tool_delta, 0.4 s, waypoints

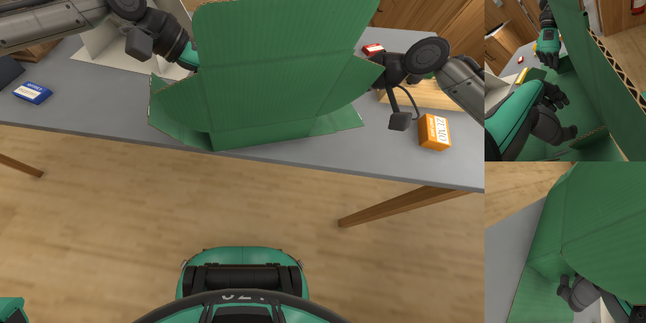R 167 353 338, -7 94 34, -99 -11 8, 0, tips 18 37 106, 19 51 108, 6 45 62, -10 43 56, -22 42 51. L -40 307 294, 11 98 -19, -97 7 -23, 40, tips 15 -19 124, 21 -74 125, 4 -75 125, -12 -75 122, -27 -77 109. Base. Head 0 47. Camera 393, 0 89 46, 100 0 0

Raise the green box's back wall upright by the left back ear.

R501499507500499500501t503521486i505480484m500499500r500500500l500500500 L466521460494480500501t500500500m500500500r500499500l500500500 B500500500 E501500
